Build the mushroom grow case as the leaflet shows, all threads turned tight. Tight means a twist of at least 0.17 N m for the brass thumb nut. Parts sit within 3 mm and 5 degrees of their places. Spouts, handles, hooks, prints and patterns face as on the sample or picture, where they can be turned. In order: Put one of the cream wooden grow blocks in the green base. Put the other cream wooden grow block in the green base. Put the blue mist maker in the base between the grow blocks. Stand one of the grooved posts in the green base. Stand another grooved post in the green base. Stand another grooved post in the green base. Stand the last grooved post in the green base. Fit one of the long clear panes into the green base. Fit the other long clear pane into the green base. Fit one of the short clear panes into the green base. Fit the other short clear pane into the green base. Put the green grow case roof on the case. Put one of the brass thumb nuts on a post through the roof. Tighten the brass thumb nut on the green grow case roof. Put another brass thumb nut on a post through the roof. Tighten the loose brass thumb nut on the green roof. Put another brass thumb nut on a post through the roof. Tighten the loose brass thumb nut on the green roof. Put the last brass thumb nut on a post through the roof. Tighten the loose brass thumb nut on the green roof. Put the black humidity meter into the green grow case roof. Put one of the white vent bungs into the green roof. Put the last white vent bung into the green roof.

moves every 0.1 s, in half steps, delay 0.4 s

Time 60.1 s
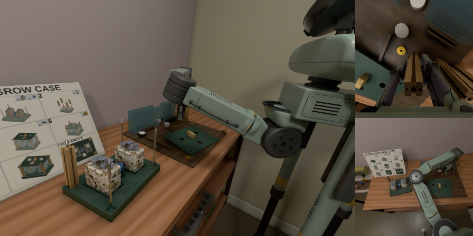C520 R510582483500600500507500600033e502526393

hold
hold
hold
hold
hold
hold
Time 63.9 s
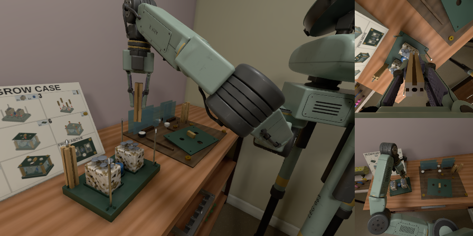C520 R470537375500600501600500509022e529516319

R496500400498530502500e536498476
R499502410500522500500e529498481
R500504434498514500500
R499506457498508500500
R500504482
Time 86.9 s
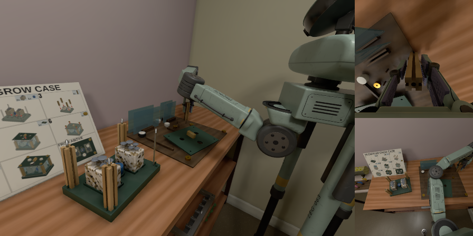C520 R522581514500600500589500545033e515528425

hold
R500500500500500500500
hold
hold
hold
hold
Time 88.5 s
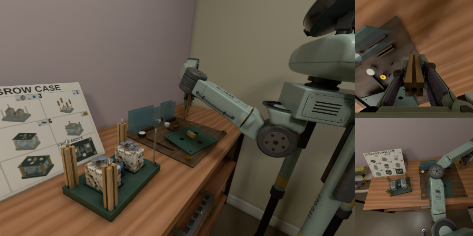C520 R521564511500600500589500545022e516520422

R466470393498488498500
R466476393498486498500
R468480394498484498500e484494401
R468482392498482500500
R468482394498480500500
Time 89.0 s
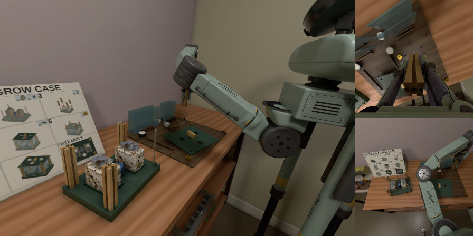C520 R514552488500600501587500550022e510514403

R470482392498478498500
R472482392500476498500
R470482392500476498500
R472484393498476498500
R471484390498476500500
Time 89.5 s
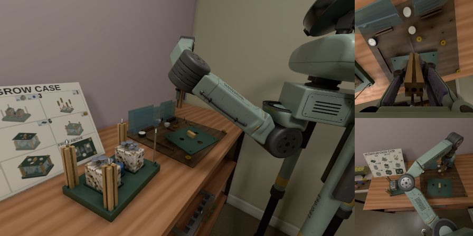C520 R505546456500600501576500565022e508510369

R471484390498476500500
R473484389500476498500
R473486389500478498500
R473486389498482500500e536520424
R474484391498484500500
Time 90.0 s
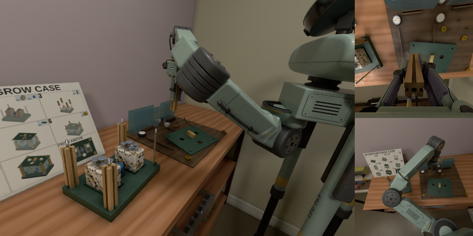C520 R498542427499600501559500580022e515510343

R474486391498486500500
R474486391500490498500
R475486397500492498500e556492449
R477490407498494500500e556486457
R485498434
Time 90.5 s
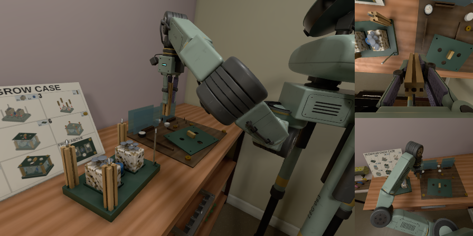C520 R492538400499600501546500589022e524514326

R490508457
R494508481
hold
hold
R500500502500498500500
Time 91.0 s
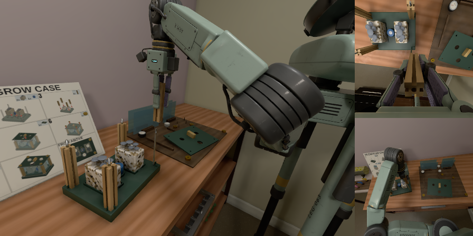C520 R487536377500600501541500591022e536515313

hold
R500502500
R500506500
R500510500
R500512500
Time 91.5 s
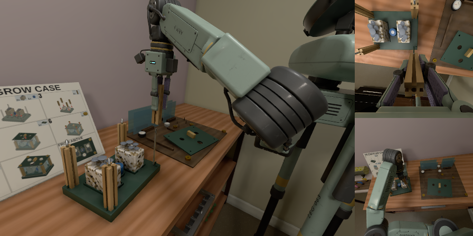C520 R487537375500600500541500591022e537516312

R500512500
R500510500502500500500
R500510500
R500510500
R500512500
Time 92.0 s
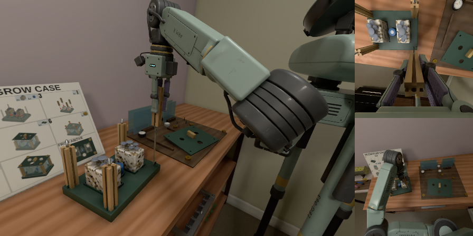C520 R487539375500600500541500591022e537517311

R500510500e508492498
R500510500e514484499
R500510500e514484499
R500510500e510490498
hold
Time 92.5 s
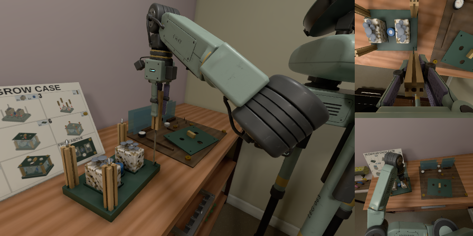C520 R487542375500600501541499591022e537518310

hold
hold
R500516500
R500536500
R500550500
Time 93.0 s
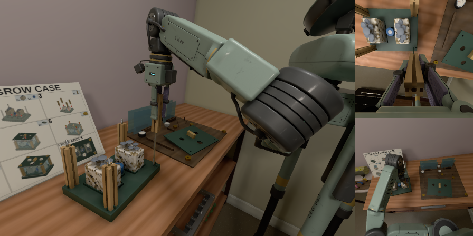C520 R487544375500600501541499591022e540516309

R500558500
R500560500
R500560500
R500558500
R500558500
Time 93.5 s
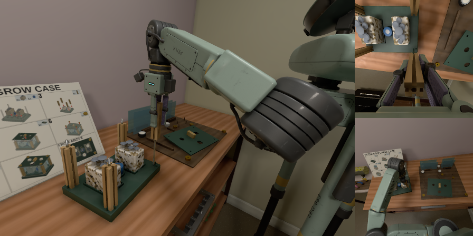C520 R487552375500600501541499591022e540519308

R500556500
R500552500
R500540500
R502526500
R500518500
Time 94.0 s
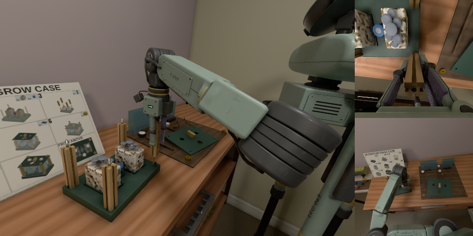C520 R487570375500600501541499591022e539528304

R500516500
R500510500
hold
hold
R500502500500500500511
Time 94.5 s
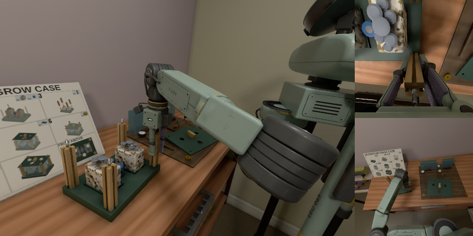C520 R487577375500600501541499591022e539531303

hold
hold
hold
hold
hold
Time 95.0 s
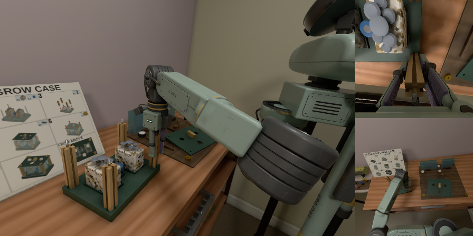C520 R487578375500600501541499591026e539532303

R500480500
R500458500
R500434500
R500416500
R500402500
R498396502
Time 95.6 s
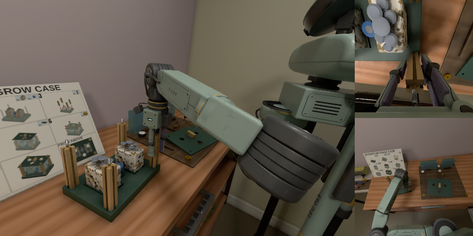C520 R487575375500600501541499591033e539531303

R497396513500498500500
R496402528498494500479
R493420553498484498500e473448555
R488436576500472498500e451466566
R484462594500458500500e449470573
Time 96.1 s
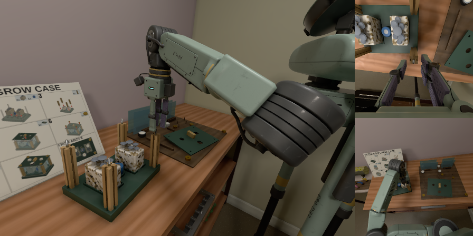C520 R486548376500600501540499592033e539517309

R481484600500450500500e457466575
R480500603500446500500e451482576
R476510604500444500500e442504578
R472520605500444502500e442510580
R472524603500444502500e446514582
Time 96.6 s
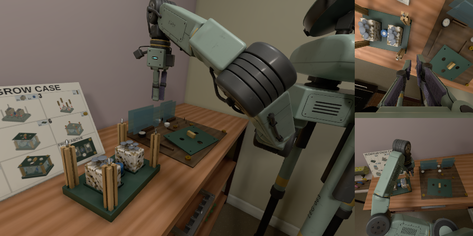C520 R483533394500600501516499599012e531508322

R475528600500446502500e452518580
R475532598502446500500
R473536598502444500500
R473538598500444502500e472516586
R474542594500452502500e469532583
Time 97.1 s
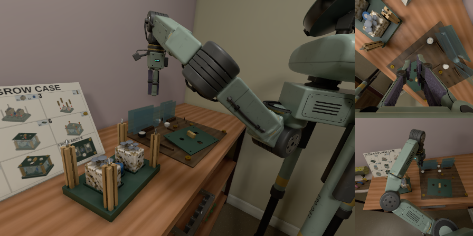C520 R477537422500600500466500594012e517507344

R472550588500458502500e475532579
R478560575500472502500
R482562559500486502500
R487554536502494502500
R495540515
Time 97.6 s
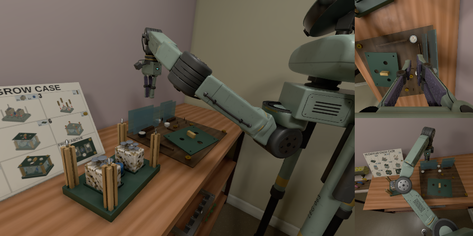C520 R469548450501600500423501564012e506513372

R498522502
hold
hold
hold
R500514500
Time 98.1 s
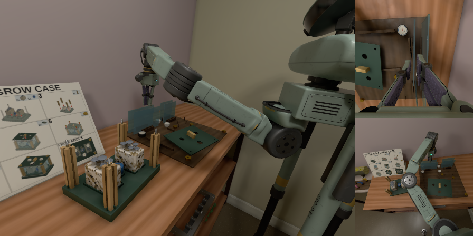C520 R466560459500600500419500559012e504518379

R498530500498502500500
R498546500
R500554502
R500554500
R500548500
R500536500
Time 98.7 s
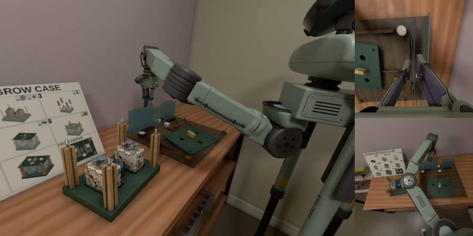C520 R466565459500600500420500560012e503521378

R500526500
R500514500
hold
hold
R500498500500500500488
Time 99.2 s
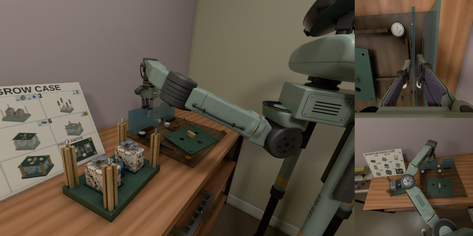C520 R466576459500600500420500560012e501525376

hold
hold
hold
hold
hold
